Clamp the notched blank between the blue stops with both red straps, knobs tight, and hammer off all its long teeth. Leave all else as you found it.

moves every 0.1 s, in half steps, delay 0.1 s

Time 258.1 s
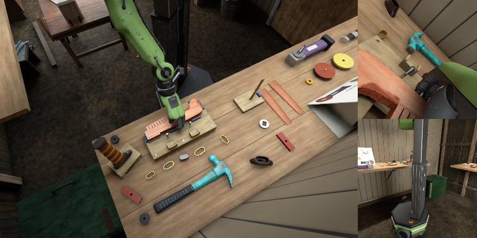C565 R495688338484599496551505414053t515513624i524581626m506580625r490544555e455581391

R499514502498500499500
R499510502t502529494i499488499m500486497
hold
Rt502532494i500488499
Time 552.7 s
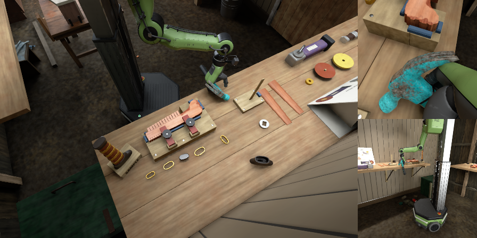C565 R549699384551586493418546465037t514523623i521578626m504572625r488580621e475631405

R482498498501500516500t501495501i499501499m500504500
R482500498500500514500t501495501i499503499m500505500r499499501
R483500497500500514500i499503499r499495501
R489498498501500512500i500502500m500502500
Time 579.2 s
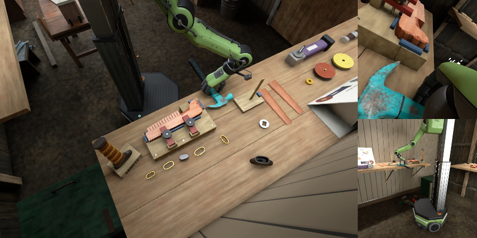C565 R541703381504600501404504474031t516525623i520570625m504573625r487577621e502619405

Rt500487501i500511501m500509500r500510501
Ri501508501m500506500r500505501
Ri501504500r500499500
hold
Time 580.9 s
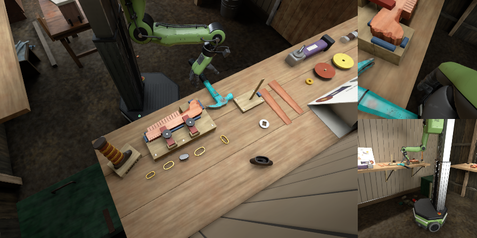C565 R530694395544590500418541460096t515488623i521602625m503606625r487607622e457633407

R454518529506486452500
R457520526508486454500
R462520523508486458500
R468520521508486461500
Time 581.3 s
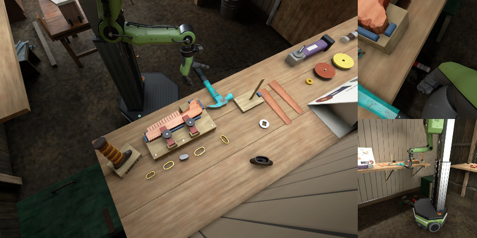C565 R522697401568573509437564456096t515488623i521602625m503606625r487607622e438631407

R473520518508486461500
R477520516509488463500
R478520515507488464500
R480516516507488464500
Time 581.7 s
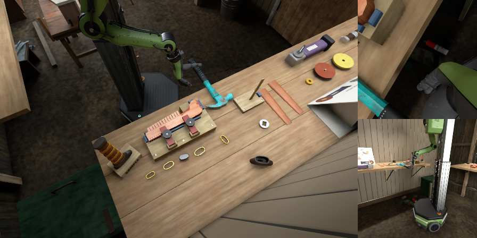C565 R517701405585549521464582455096t515488623i521602625m503606625r487607622e420625406

R481512518507490464500
R485508520508492466500
R487506521507494471500
R493502514504496481500
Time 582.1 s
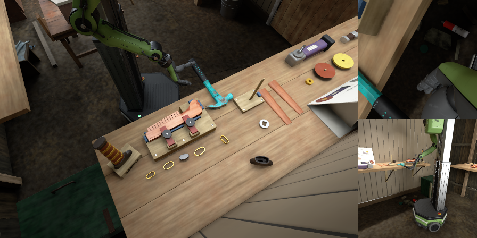C565 R514702409592526528487590458096t515488623i521602625m503606625r487607622e415623409

R497500507
hold
hold
hold
hold
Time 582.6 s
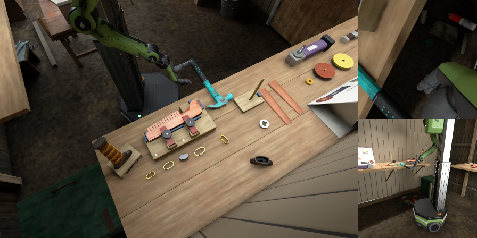C565 R513702410593523529491591459096t515488623i521602625m503606625r487607622e415623409

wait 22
R521504513503502501500
R541508525503504501500
R555508535504504502500
R555506535504504502500
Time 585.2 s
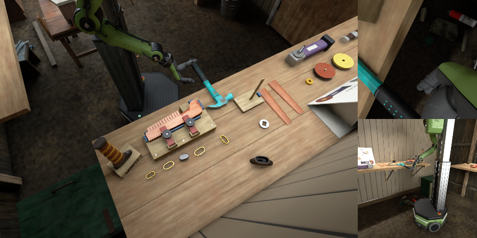C565 R520703414593523528490591461096t515488623i521602625m503606625r487607622e420626414

R550504531
R543504524501500502500
R535502520501500502500
R530500516
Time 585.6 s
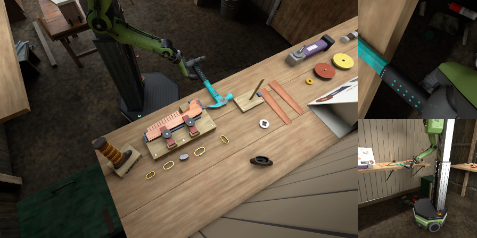C565 R530704419593523527488592462096t515488623i521602625m503606625r487607622e427630418

R519500511
hold
hold
Ri500505498
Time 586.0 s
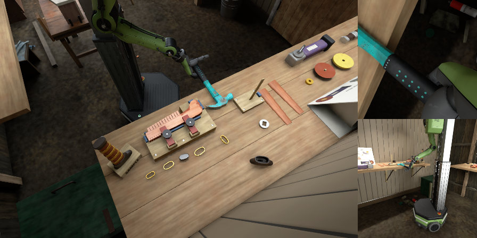C565 R532704421593523527488592462096t515488623i521602625m503606625r487607622e429631420

Ri500506498
Ri501506498
hold
Ri501500500
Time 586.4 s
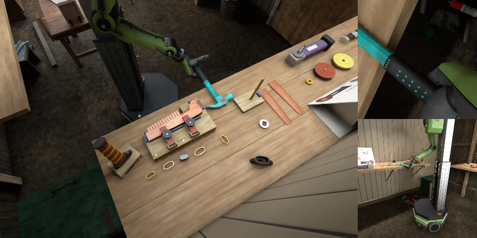C565 R532704421593523527488592462096t515488623i521607624m503606625r487607622e429631420

R505498504i500498501
R512496507502500499500
R516494509501500497500
R513496508
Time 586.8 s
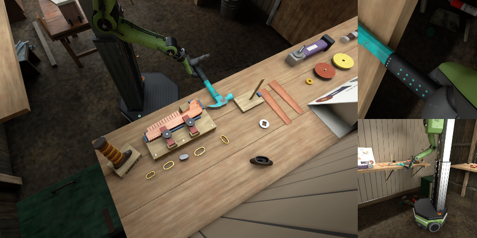C565 R534703421594522527489592463096t515488623i521606624m503606625r487607622e430631420

R509498506
R502498503
R500498500i499500500
hold
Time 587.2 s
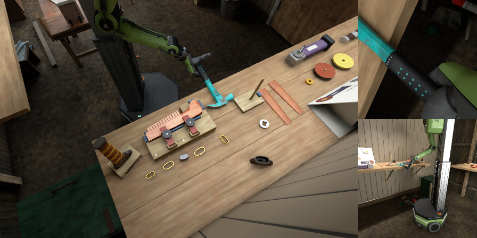C565 R535703422594522528490592463096t515488623i521606624m503606625r487607622e431631421

R500500500i500501500
R501506502
R504510502
R508508502500500500500
R512506504
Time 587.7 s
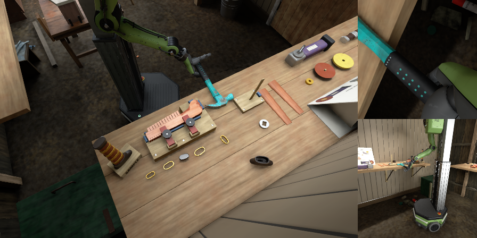C565 R535704423594522528490592463096t515488623i521605624m503606625r487607622e432632421

hold
hold
hold
Rt500509502i500495501m501495500r500495500
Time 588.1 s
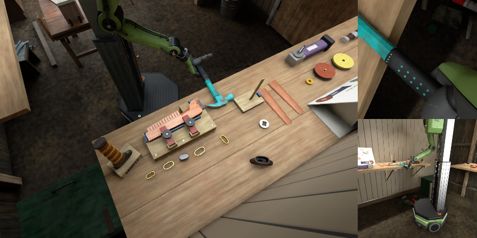C565 R537705423594522528490592463096t515488623i521605625m503606625r487607622e433632422

Rt500516502i500488501m501488500r500488500
Rt500515501i500499500m500488500r500489500
Rt500510500i500506499m500488500r500489500
Rt500508499m500488500r500489500
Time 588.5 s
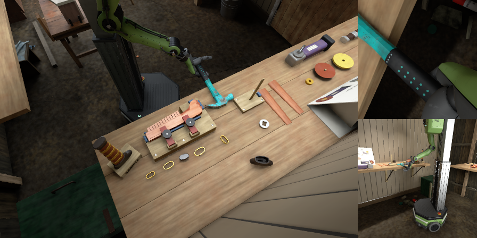C565 R537705423594522528490592463077t515505625i521601625m504592625r487594622e433632422

Rt500501500i500496500m500499500r500497500
Rt501510500i500487502m500499500r500499500
Rt501520498i500483501m500498499
Rt502526496i500485499m500493499
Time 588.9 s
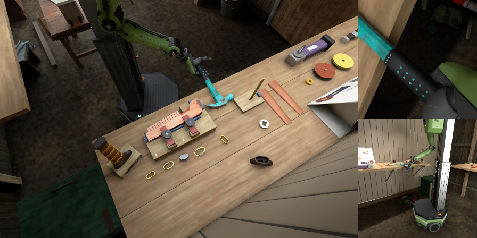C565 R537705423594522528490592463063t515512625i521592628m504588625r487589622e433632422

Ri500490499
Rt501517495i500487497m500489499r500493500
Rt498480503i500501498m500500501
Ri501505498m500502501r500495500
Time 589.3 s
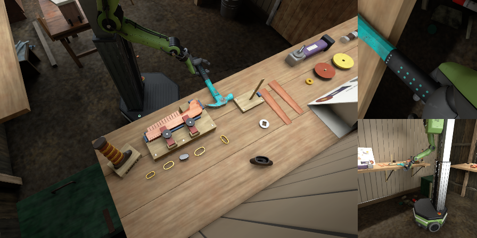C565 R537705423594522528490592463028t516534621i521575625m504578624r487583622e433632422

Ri501508499
Ri500503500
Ri500500501
Rt500507500i500495501m500495500r500495500
R493504497t500513500i500487500m500488500r500488500
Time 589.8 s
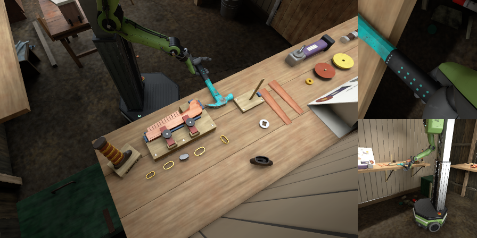C565 R537705423594522528490592463055t515512625i521583625m504581625r487582622e433632422

R489506495i500488500m500488500r500488500
R492506496t500511500i500488500m500488500r500488500
Rt501504499i500498500m500499500r500494500
Rt501513496i500493498m500496498r500496500
